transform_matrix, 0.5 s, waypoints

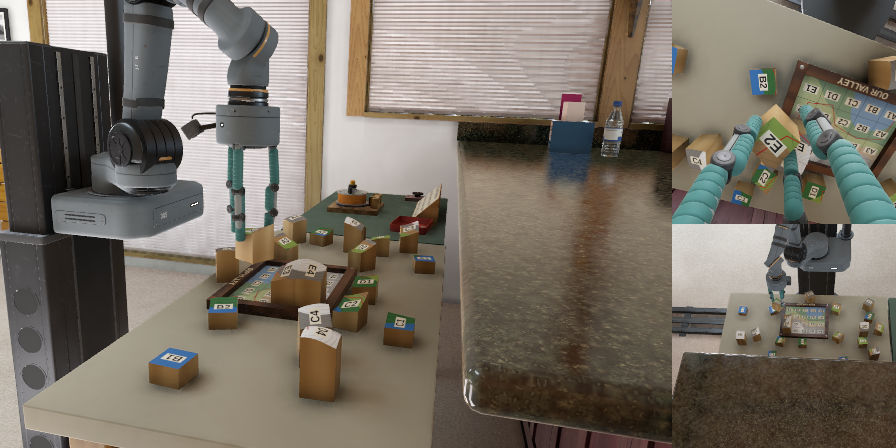R 408 -179 155, 0 -1 -100, -87 49 -1, 52. Base. Camera 726 -951 361, -21 95 -23, 97 22 4
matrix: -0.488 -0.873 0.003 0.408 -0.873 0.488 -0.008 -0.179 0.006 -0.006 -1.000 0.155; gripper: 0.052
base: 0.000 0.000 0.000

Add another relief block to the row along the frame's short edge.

matrix: -0.003 -1.000 0.004 0.388 -1.000 0.003 0.003 -0.135 -0.003 -0.004 -1.000 0.115; gripper: 0.013
